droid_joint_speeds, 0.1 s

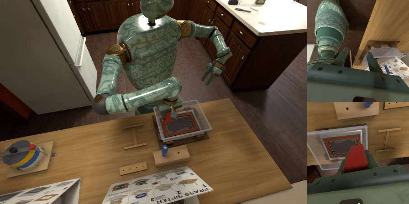R joints 89 44 -76 112 -135 126 41, 436 -191 229, -1 0 -100, -31 -95 1, 42. L joints 22 73 -27 126 121 -84 -58, 342 249 136, -2 -55 -83, 87 -42 26, 57. Torso joints 356. Base. Camera 721 -485 854, -50 36 -78, 61 79 -2

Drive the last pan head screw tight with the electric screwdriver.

[0.01, -0.01, -0.01, -0.05, 0.00, -0.01, -0.04, 0.71, 0.00, 0.00, 0.00, 0.00, 0.00, 0.00, 0.00, 0.48, 0.000, 0.000, 0.000, 0.00]
